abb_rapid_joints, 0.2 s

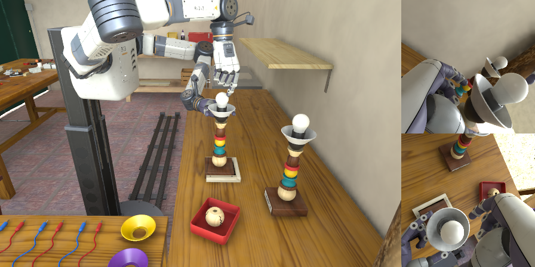R joints 123 40 -108 96 107 -92 106, 525 -174 357, -28 40 -87, 52 -70 -49, 55, tips 15 -1 125, 15 94 125, 7 43 74, -10 40 66, -21 39 60. L joints 82 17 -119 109 -35 -61 -150, 521 -142 235, 22 -98 0, -98 -22 0, 55, tips 15 1 124, 15 -94 126, 7 -43 74, -10 -40 66, -21 -39 59. Torso joints 743. Base. Camera 576 -1014 588, -13 89 -45, 99 15 1
T_ROB_R: MoveAbsJ [122.6,40.2,-108.5,96.1,107.3,-92.5,105.7], vmax, fine, tool0;
T_ROB_R: g_MoveTo 54.8;
T_ROB_R: Set_thumb [15.2,-1.0,124.5];
T_ROB_R: Set_index [15.2,94.3,125.3];
T_ROB_R: Set_middle [6.5,43.3,74.0];
T_ROB_R: Set_ring [-9.8,40.4,66.1];
T_ROB_R: Set_little [-21.4,38.7,59.6];
T_ROB_L: MoveAbsJ [82.0,17.4,-118.6,108.7,-34.5,-60.7,-149.8], vmax, fine, tool0;
T_ROB_L: g_MoveTo 55.2;
T_ROB_L: Set_thumb [15.1,1.3,124.3];
T_ROB_L: Set_index [15.4,-94.5,125.6];
T_ROB_L: Set_middle [6.6,-43.4,73.9];
T_ROB_L: Set_ring [-10.0,-40.5,65.5];
T_ROB_L: Set_little [-21.2,-38.9,59.3];
Set_torso [742.9];
Set_base [0.0,0.0,0.0];

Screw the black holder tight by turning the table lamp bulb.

T_ROB_R: MoveAbsJ [126.4,44.6,-108.9,95.6,108.4,-96.0,101.1], vmax, fine, tool0;
T_ROB_R: g_MoveTo 55.3;
T_ROB_R: Set_index [15.2,94.5,125.2];
T_ROB_R: Set_middle [6.5,43.4,73.8];
T_ROB_R: Set_ring [-9.9,40.4,65.3];
T_ROB_R: Set_little [-21.2,38.7,59.8];
T_ROB_L: MoveAbsJ [83.2,23.6,-120.2,114.2,-37.2,-60.6,-149.1], vmax, fine, tool0;
T_ROB_L: g_MoveTo 55.4;
T_ROB_L: Set_thumb [15.5,1.4,124.4];
T_ROB_L: Set_index [16.0,-94.4,125.4];
T_ROB_L: Set_middle [6.6,-43.8,73.6];
T_ROB_L: Set_ring [-10.0,-40.5,65.6];
T_ROB_L: Set_little [-21.1,-39.6,58.6];
